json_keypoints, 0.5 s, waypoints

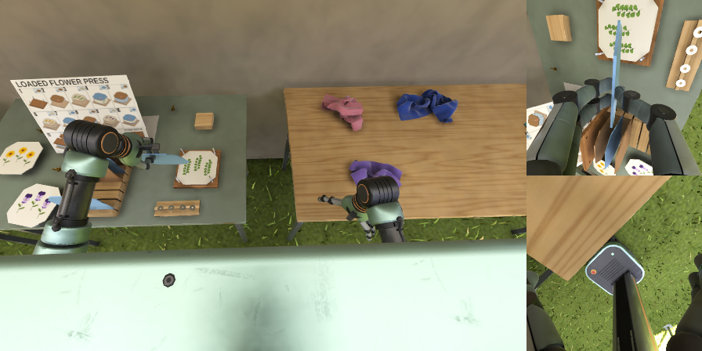R 300 -284 95, 0 -1 -100, -67 -74 1, 126, tips 0 -98 130, 12 96 133, -12 96 132. L 487 344 228, 41 0 -91, -91 2 -41, 0, tips 0 7 145, 12 -8 146, -12 -8 147. Base. Camera 115 -1 803, 45 -1 -89, -3 -100 0
{"right": {"points": [300.0, -282.7, 215.3, 348.7, -229.2, 94.8, 251.1, -338.0, 95.7], "thumb": [0.0, -97.5, 129.7], "index": [11.5, 96.0, 132.5], "middle": [-11.5, 96.1, 132.4]}, "left": {"points": [438.2, 344.2, 337.1, 477.9, 343.9, 223.5, 496.1, 343.5, 231.6], "thumb": [0.0, 7.2, 145.1], "index": [11.5, -7.5, 146.5], "middle": [-11.5, -7.5, 146.5]}, "base": [0.0, 0.0, 0.000]}

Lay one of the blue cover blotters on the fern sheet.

{"right": {"points": [300.1, -284.5, 214.7, 348.8, -230.8, 94.4, 251.3, -339.6, 95.0], "index": [11.5, 97.1, 131.7], "middle": [-11.5, 97.2, 131.7]}, "left": {"points": [429.4, 266.6, 285.3, 511.4, 264.3, 197.3, 524.9, 264.1, 212.1], "thumb": [0.0, -7.2, 137.4], "index": [11.5, 4.4, 140.5], "middle": [-11.5, 4.4, 140.6]}, "base": [-0.1, 0.1, 0.000]}
